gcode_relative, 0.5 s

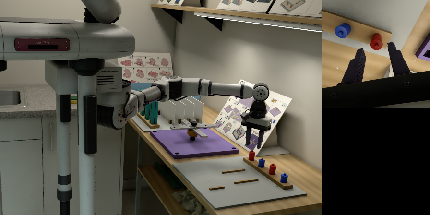R 854 -49 96, -1 0 -100, -44 90 0, 40. Base. Camera -192 -1187 644, 45 85 -27, 89 -45 6

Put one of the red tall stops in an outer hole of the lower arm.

G91 G1 X0.0 Y1.3 Z-32.9 A0.1 B-0.5 C0.1 S39.6
